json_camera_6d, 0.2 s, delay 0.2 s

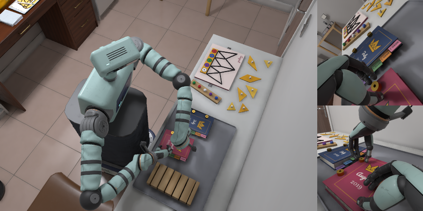R 30 221 1475, 10 -26 96, 99 8 -8, 23, tips 13 22 104, 20 57 105, 5 58 105. L 150 175 1499, 1 50 87, -36 81 -46, 24, tips 13 -21 105, 20 -57 106, 5 -57 105. Base. Camera 1438, -2 -50 -87
{"right": {"position": [0.030, 0.221, 1.475], "rotation": [0.056, -0.962, -0.266, 0.993, 0.080, -0.081], "gripper": 0.023, "thumb": [0.013, 0.022, 0.104], "index": [0.020, 0.057, 0.105], "middle": [0.005, 0.058, 0.105]}, "left": {"position": [0.150, 0.175, 1.499], "rotation": [0.934, 0.303, -0.190, -0.357, 0.811, -0.463], "gripper": 0.024, "thumb": [0.013, -0.021, 0.105], "index": [0.020, -0.057, 0.106], "middle": [0.005, -0.057, 0.105]}, "base": [0.000, 0.000, 0.000]}

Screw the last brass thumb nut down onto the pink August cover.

{"right": {"position": [0.030, 0.224, 1.478], "rotation": [0.063, -0.962, -0.265, 0.993, 0.086, -0.075], "gripper": 0.025, "thumb": [0.013, 0.022, 0.104], "index": [0.019, 0.056, 0.105], "middle": [0.004, 0.062, 0.107]}, "left": {"position": [0.149, 0.175, 1.497], "rotation": [0.886, -0.407, 0.221, 0.463, 0.761, -0.454], "gripper": 0.023, "thumb": [0.013, -0.022, 0.105], "index": [0.020, -0.057, 0.106], "middle": [0.005, -0.057, 0.105]}, "base": [0.000, 0.000, 0.000]}
